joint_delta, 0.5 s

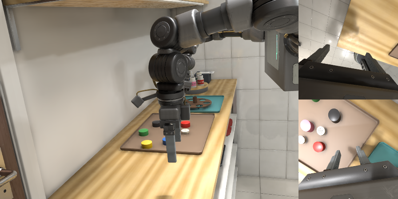R joints 94 35 -106 109 -60 -13 125, 551 -179 85, 27 20 -94, 60 -80 0, 49. L joints 131 59 -143 93 -73 19 117, 480 541 182, 0 0 -100, 0 -100 0, 110. Torso joints 763. Base. Camera 382 1220 504, 21 -94 -27, -98 -19 -10

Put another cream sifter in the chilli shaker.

R468333511367523529429500 L497501500501503498501500 T503 B500500500
